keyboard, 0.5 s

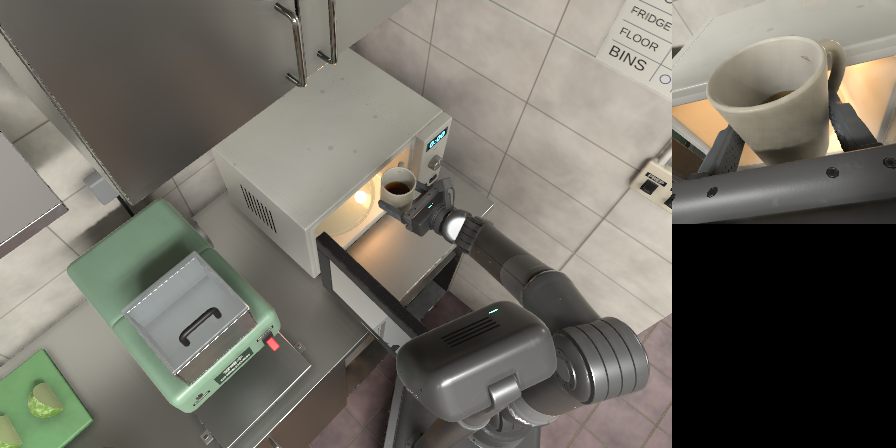R 104 1007 650, -70 25 67, 69 0 73, 77. Camera 2139, -3 87 49, 100 4 0

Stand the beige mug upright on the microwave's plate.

> a13 f121 s5 q9 x13
